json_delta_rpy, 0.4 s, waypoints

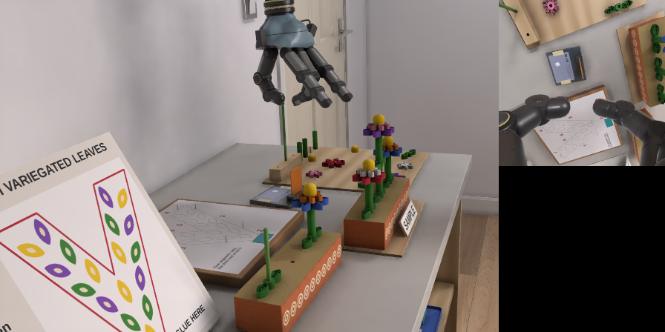R 647 301 212, -6 3 -100, -94 35 7, 27, tips 0 -26 157, 30 125 157, 0 24 160, -30 125 157. Camera 167 1375 442, 46 -84 -29, -89 -46 -7

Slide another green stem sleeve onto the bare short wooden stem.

{"arm": {"position": {"x": 52.2, "y": -145.2, "z": 5.1}, "rotation": {"roll": -0.1, "pitch": -0.1, "yaw": -3.7}, "thumb": {"thumb_x": 0.0, "thumb_y": 0.1, "thumb_z": 0.0}, "index": {"index_x": 0.0, "index_y": -0.1, "index_z": 0.1}, "middle": {"middle_x": 0.0, "middle_y": -0.3, "middle_z": -0.5}, "ring": {"ring_x": 0.0, "ring_y": 0.1, "ring_z": 0.0}}}
